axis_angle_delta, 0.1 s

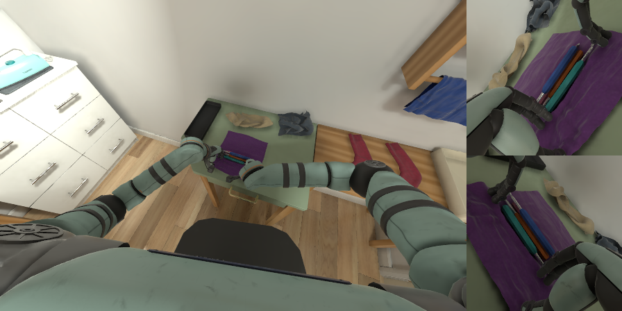R 394 -10 791, -4 1 -100, 100 -3 -4, 33, tips 13 16 105, 18 63 106, 3 62 106. L 441 135 791, -5 1 -100, -89 46 5, 37, tips 11 -14 104, 19 -64 107, 3 -63 106. Base. Camera 105 11 1401, 52 8 -85, 13 -99 -1

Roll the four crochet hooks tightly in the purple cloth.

right position: -0.1 0.0 -0.7; rotation: -0.56 -0.83 0.03 0.5; thumb: 0.0 0.0 0.0; index: 0.0 0.0 0.0; middle: 0.0 0.0 0.0
left position: -0.2 -0.2 -0.6; rotation: 0.14 -0.96 0.23 0.2; gripper: 3.5; thumb: 0.0 0.0 0.0; index: 0.0 0.2 -0.2; middle: 0.0 0.0 0.0
